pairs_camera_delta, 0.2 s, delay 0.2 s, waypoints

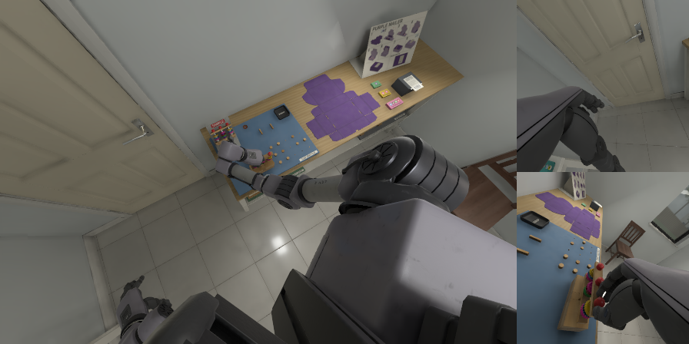R -19 -56 943, 0 32 95, 99 -16 5, 15, tips 15 32 124, 22 63 125, 5 62 125, -12 43 56, -28 40 51. L -346 392 603, 0 32 95, 86 49 -16, 96, tips 15 12 123, 26 -105 124, 5 -106 125, -16 -106 122, -40 -102 103. Base. Camera 1861, 0 -32 -95

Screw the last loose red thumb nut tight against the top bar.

R: position x=+0 y=+1 z=+0 rotation rx=+0.0 ry=-15.8 rz=-46.9 grip=+6 thumb thumb_x=+0 thumb_y=-3 thumb_z=+0 index index_x=+0 index_y=+3 index_z=+0 middle middle_x=+0 middle_y=+3 middle_z=+0 ring ring_x=+0 ring_y=-3 ring_z=+6 little little_x=+0 little_y=-1 little_z=+4 | L: position x=+0 y=+0 z=+0 | base forward=+0 left=-1 turn_left=+0.0
